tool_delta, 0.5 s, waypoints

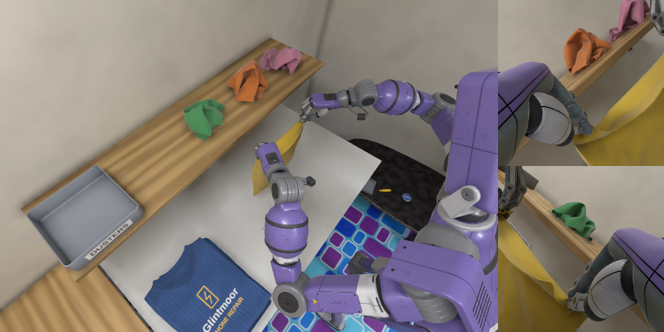R 204 713 685, -51 86 1, -86 -51 2, 0, tips 16 41 124, 21 50 126, 3 47 126, -13 47 122. L 60 713 511, -15 86 49, 25 51 -82, 0, tips 12 -58 119, 20 -49 122, 2 -61 125, -13 -53 121. Base. Camera 1826, 0 83 56, 100 0 0

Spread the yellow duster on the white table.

R498508494497499502500t506542474i497473485m503487492r500501500 L497491495501500500501t508474482i499516491m503512494r500500500 B500500500
